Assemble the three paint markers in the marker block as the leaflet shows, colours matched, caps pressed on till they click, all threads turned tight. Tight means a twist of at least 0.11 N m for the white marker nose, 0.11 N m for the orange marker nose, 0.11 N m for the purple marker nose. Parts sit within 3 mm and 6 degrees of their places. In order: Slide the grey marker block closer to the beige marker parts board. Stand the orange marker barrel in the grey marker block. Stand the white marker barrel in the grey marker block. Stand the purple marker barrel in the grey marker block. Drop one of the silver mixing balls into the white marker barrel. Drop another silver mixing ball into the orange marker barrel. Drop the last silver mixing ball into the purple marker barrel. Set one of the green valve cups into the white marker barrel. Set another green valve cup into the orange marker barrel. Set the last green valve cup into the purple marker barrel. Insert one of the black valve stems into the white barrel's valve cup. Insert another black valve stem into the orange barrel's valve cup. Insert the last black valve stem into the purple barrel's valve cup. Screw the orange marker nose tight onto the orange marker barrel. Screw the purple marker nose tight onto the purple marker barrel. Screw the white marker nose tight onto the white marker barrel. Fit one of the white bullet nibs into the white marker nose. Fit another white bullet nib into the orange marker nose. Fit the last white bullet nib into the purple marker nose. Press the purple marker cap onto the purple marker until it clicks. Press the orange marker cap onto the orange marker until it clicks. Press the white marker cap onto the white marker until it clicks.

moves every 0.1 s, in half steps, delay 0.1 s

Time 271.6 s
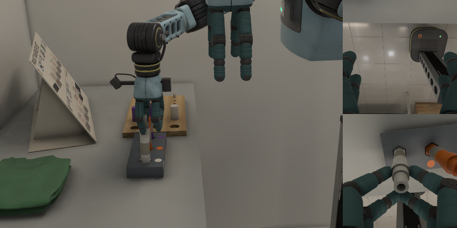C522 R482610505500600500522500598018t518484630i519518631m481505626r481495626e513554575 L519547420500600500501500600111t519566631i519434631m481434631r481566631e576526382

R488500479500654500500
R484500483500652500500e509522465
R481500488500652500500e511522467
R477500494500652502500e511522471
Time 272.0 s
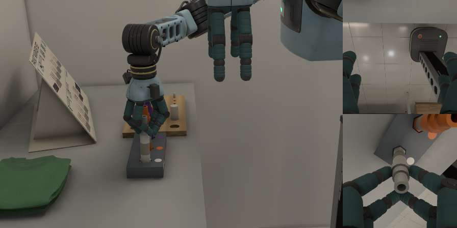C522 R479610501501600500587499549018t518484630i519518631m481505626r481495626e514557570 L519547420500600500501500600111t519566631i519434631m481434631r481566631e576526382

R476500498500652502500
R476500504500652502500
R479498510500652500500
R481498514500642500500
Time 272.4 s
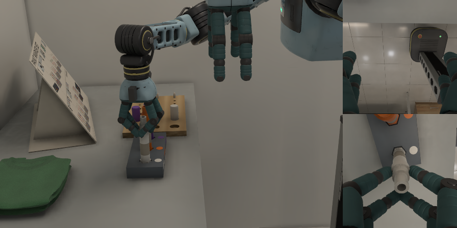C522 R475610501500600500595500469018t518484630i519518631m481505626r481495626e516560566 L519547420500600500501500600111t519566631i519434631m481434631r481566631e576526382

R487500515500626500500
R491500513502594500500
R497498510502556500500
hold
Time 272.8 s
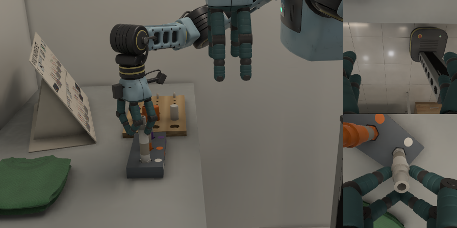C522 R473610503501600500557500418018t518484630i519518631m481505626r481495626e517562565 L519547420500600500501500600111t519566631i519434631m481434631r481566631e576526382

hold
hold
Rt501524489i499462477
hold
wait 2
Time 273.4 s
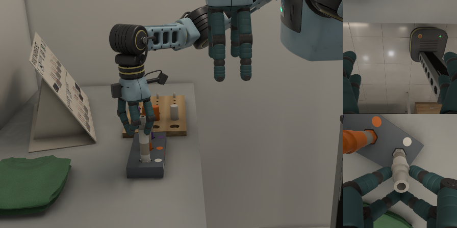C522 R473610503501600500552500414018t518484630i519518631m481505626r481495626e517563565 L519547420500600500501500600111t519566631i519434631m481434631r481566631e576526382

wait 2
R499498510500536502500
R498498516500566502500
R498498516500566500500i499463477
Ri499463477
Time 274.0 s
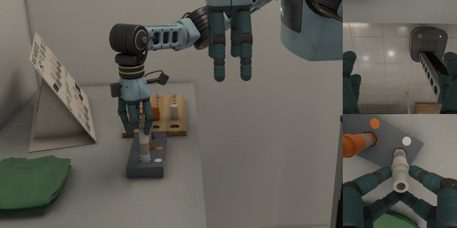C522 R472610504500600500540500408018t518484630i519518631m481505626r481495626e518563565 L519547420500600500501500600111t519566631i519434631m481434631r481566631e576526382

R499498506500518500500i499463477
R500498504i499463477
Rt502524489i498463477
Ri498463477
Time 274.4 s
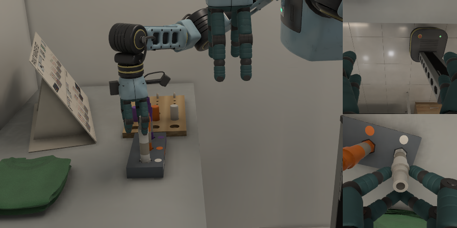C522 R472610505500600500523500403019t517484630i519518631m481505626r481495626e518564566 L519547420500600500501500600111t519566631i519434631m481434631r481566631e576526382

R502498504500502500500t501512496i499479491m500488494r500511494
Rt499500500i500499500m500499500r500499500
Rt499498500i500502500m500502500r500498500
Rt500496500i500504500m500504500r500496500
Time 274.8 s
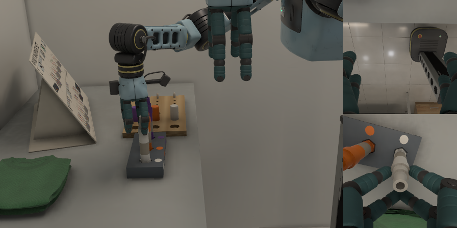C522 R472610505500600500523500403020t517483631i519519631m481506627r481494627e518564566 L519547420500600500501500600111t519566631i519434631m481434631r481566631e576526382

Rt500496500i500504500m500504500r500497500
R502500502
Rt501499500i500500499m500507502r500493502
Ri500499500m500509503r500491503
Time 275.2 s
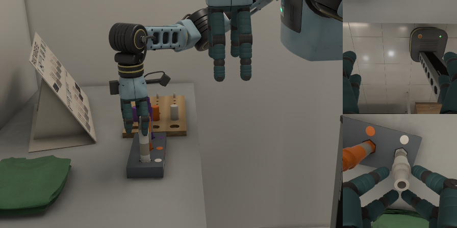C522 R472610505500600500522500402029t517478631i519523631m481510627r481490627e518564566 L519547420500600500501500600111t519566631i519434631m481434631r481566631e576526382

R502490502t501500500m500510503r500490503
R502474502t501499500m500508502r500492502
R502452502e486478503
R502434502m500503501r500497501e480468504
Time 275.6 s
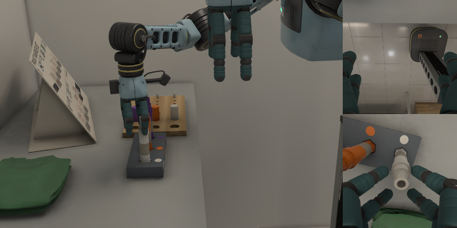C522 R472609505500600500522500402029t518478631i519522631m481519630r481481630e518564566 L519547420500600500501500600111t519566631i519434631m481434631r481566631e576526382

R503426510r500498501e479464512
R504430522500496500500e480464526
R509442545500494500500m500501500e481462552
R511454575500490500500e484454586
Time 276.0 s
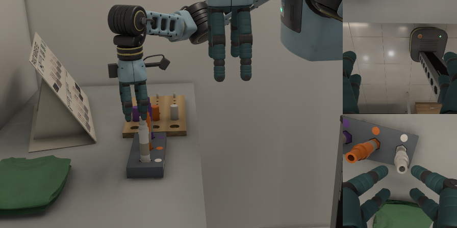C522 R472599506500600500522500403029t519477631i519522631m481522631r481478631e515559568 L519547420500600500501500600111t519566631i519434631m481434631r481566631e576526382

R516470603500486500500e495456611
R520482625500484498500e506454626
R523492634500480498500e525468630
R524500640500478498500e538478625
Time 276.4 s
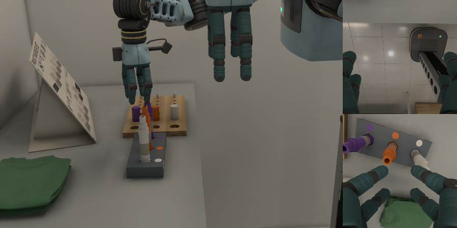C522 R474593519499600500529500404029t519477631i519522631m481523631r481477631e514553584 L519547420500600500501500600111t519566631i519434631m481434631r481566631e576526382

R524506640500478498500
R526512640502476498500
R526516640502474498500
R526520640502472498500
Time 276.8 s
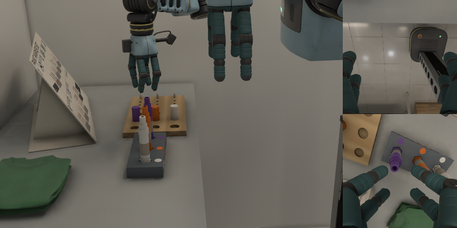C522 R477593541499600499540500408029t519477631i519522631m481523631r481477631e521550603 L519547420500600500501500600111t519566631i519434631m481434631r481566631e576526382

R524522638500472498500
R526526638500472498500
R524528636502472498500
R524530636502472500500
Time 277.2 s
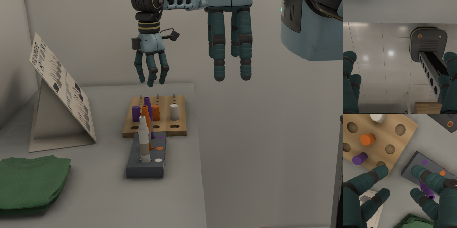C522 R481597562500600499553499415029t519477631i519522631m481523631r481477631e533548619 L519547420500600500501500600111t519566631i519434631m481434631r481566631e576526382

R525532634502472500500
R525532634502472500500
R525536634500474500500
R525538634500474500500
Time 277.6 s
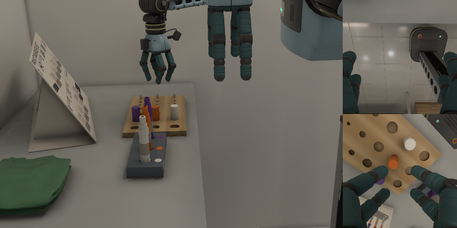C522 R484602584500600500566500425029t519477631i519522631m481523631r481477631e546543629 L519547420500600500501500600111t519566631i519434631m481434631r481566631e576526382

R523542632500476500500
R523546632502476500500
R523552628502478500500
R523558626502480502500
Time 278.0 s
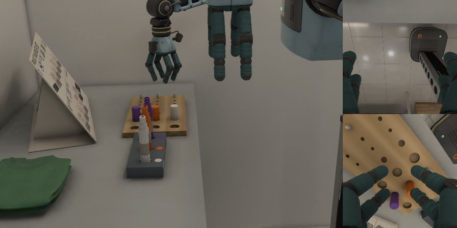C522 R488609605501600499575499434029t519477631i519522631m481523631r481477631e557539634 L519547420500600500501500600111t519566631i519434631m481434631r481566631e576526382

R521562614502482502500
R520564599502486502500
R515560575502488502500
R511552547
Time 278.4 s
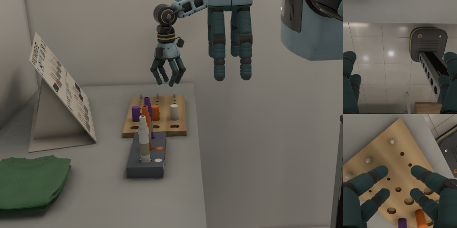C522 R491618623501600499582499443029t519477631i519522631m481523631r481477631e562537635 L519547420500600500501500600111t519566631i519434631m481434631r481566631e576526382

R507538525
R505522510502498500500
hold
hold
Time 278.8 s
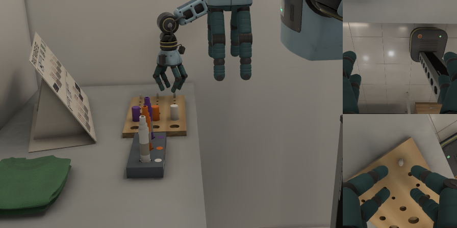C522 R492626630500600500584500445029t519477631i519522631m481523631r481477631e561539635 L519547420500600500501500600111t519566631i519434631m481434631r481566631e576526382

hold
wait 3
R500500496
hold
hold
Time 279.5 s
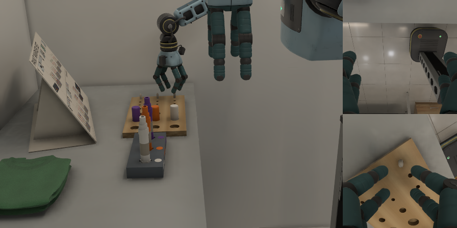C522 R492626630500600500584500446029t519477631i519522631m481523631r481477631e561539635 L519547420500600500501500600111t519566631i519434631m481434631r481566631e576526382

hold
R502498500
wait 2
R504516500t500505500i500495500m500496500r500505500
R506532499498500502500
R508540499t500505500i500495500m500496500r500505500
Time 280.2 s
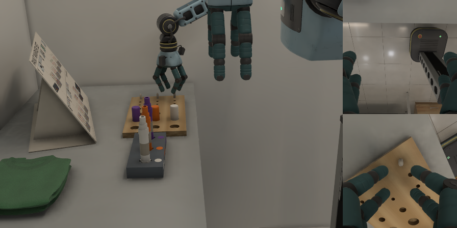C522 R492626629500600500584500446027t519478631i519522631m481522631r481478631e561539635 L519547420500600500501500600111t519566631i519434631m481434631r481566631e576526382

R506534501t500501500i500499500m500499500r500501500
R504522500t500507498i500489497m500490497r500510497
Rt500501500i500499500m500497500r500501500
Rt500506498i500491497m500491497r500509497
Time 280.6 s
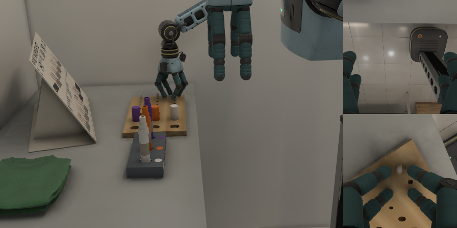C522 R493632629500600499584500446017t519483631i519516631m481518630r481483631e560541634 L519547420500600500501500600111t519566631i519434631m481434631r481566631e576526382

R502500500t500498501i500504501m500502501r500497501
hold
Rm500504502
hold
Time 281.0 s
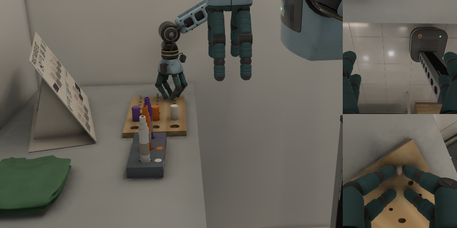C522 R492633629500600500584500446013t519485631i519514630m481514630r481486630e560542634 L519547420500600500501500600111t519566631i519434631m481434631r481566631e576526382

hold
R502498502
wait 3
Rt500505500i500495500m500495500r500504500
R502500498
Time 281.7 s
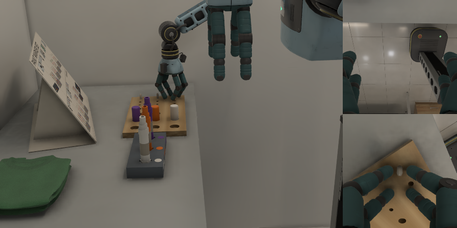C522 R493633630500600500584500446017t519484631i519516631m481516631r481484631e560541634 L519547420500600500501500600111t519566631i519434631m481434631r481566631e576526382

Rt500505500m500495500r500504500
Rt500501500i500499500m500498500r500501500
Rt500504499i500494498m500494498r500506498
Rt500501500i500498500m500499500r500502500
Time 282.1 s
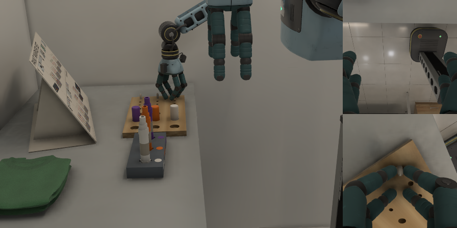C522 R493633629500600500584500446007t519489631i519512631m481511631r481488631e560542634 L519547420500600500501500600111t519566631i519434631m481434631r481566631e576526382

Rt500503499i500496499m500496499r500504499
Rt500506498i500492497m500493497r500506498
R502496500t500508497i500488495m500489495r500510496
R502482500t500507497i500489495m500492496r500507496
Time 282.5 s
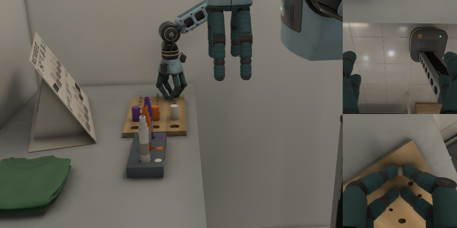C522 R493633629500600500584500446004t519490631i519510631m481507630r481492630e560542634 L519547420500600500501500600111t519566631i519434631m481434631r481566631e576526382

R502466498i500490496m500494498r500506498
R501454494t500505498i500492497m500496499r500504499
R500448484i500493497r500503499
R496446462t500504499i500494498m500497499r500503499
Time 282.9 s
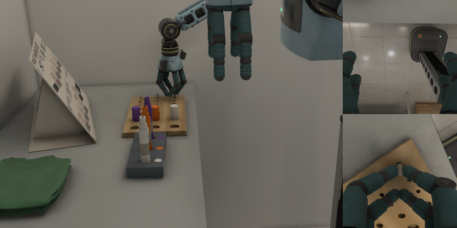C522 R493629629499600500584500446003t519491630i519510631m481506629r481493629e561540635 L519547420500600500501500600111t519566631i519434631m481434631r481566631e576526382

R492444438t500503499i500495498m500498499r500501499
R487442413t500502500i500496499m500499500r500500499
R485442393i500497499m500501500r500499500
R484444381t500501499i500498499
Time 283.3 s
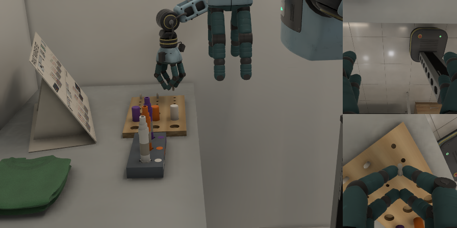C522 R491620621499600500584501446004t519491631i519510631m481506630r481492630e562538635 L519547420500600500501500600111t519566631i519434631m481434631r481566631e576526382

R484446377m500502500r500499501
R484448375t500501499i500498499
R483450373t500502499i500496499m500499500r500501500
R483452371t500505498i500492497m500494498r500506498
